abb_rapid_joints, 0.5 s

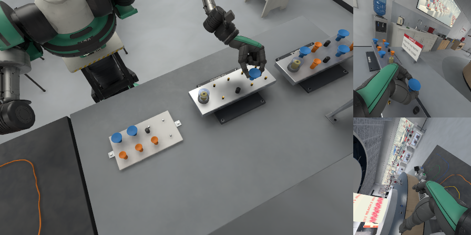R joints 79 18 13 126 -33 -106 96, 424 -485 493, 95 -30 10, -26 -91 -32, 96, tips 15 -12 123, 21 106 124, 4 106 125, -13 107 122, -28 104 102. L joints 83 87 -73 112 34 -50 131, 614 431 138, 75 -31 -59, -41 -91 -3, 10, tips 15 -29 124, 15 -65 125, 7 -43 66, -10 -41 58, -21 -41 53. Torso joints 186. Base. Camera 850 22 665, -41 17 -90, 53 85 -8
T_ROB_R: MoveAbsJ [79.1,18.4,13.1,126.2,-32.7,-106.4,95.7], vmax, fine, tool0;
T_ROB_R: g_MoveTo 96.0;
T_ROB_R: Set_thumb [14.9,-12.0,123.1];
T_ROB_R: Set_index [21.1,105.6,124.2];
T_ROB_R: Set_middle [3.9,106.3,125.3];
T_ROB_R: Set_ring [-12.6,106.7,121.6];
T_ROB_R: Set_little [-28.1,104.4,102.2];
T_ROB_L: MoveAbsJ [83.5,87.4,-73.5,112.4,34.1,-49.9,131.3], vmax, fine, tool0;
T_ROB_L: g_MoveTo 10.3;
T_ROB_L: Set_thumb [15.4,-28.9,123.6];
T_ROB_L: Set_index [15.1,-65.2,125.2];
T_ROB_L: Set_middle [6.5,-43.3,65.8];
T_ROB_L: Set_ring [-10.2,-41.1,58.4];
T_ROB_L: Set_little [-21.2,-40.6,53.0];
Set_torso [186.1];
Set_base [0.0,0.0,0.0];

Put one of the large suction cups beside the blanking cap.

T_ROB_L: MoveAbsJ [80.4,87.7,-75.2,110.4,29.8,-45.6,134.9], vmax, fine, tool0;
T_ROB_L: g_MoveTo 0.0;
T_ROB_L: Set_thumb [16.2,-34.2,122.2];
T_ROB_L: Set_index [16.0,-59.2,123.7];
T_ROB_L: Set_middle [6.5,-43.8,65.3];
T_ROB_L: Set_ring [-10.5,-41.4,58.0];
T_ROB_L: Set_little [-20.6,-39.9,53.3];
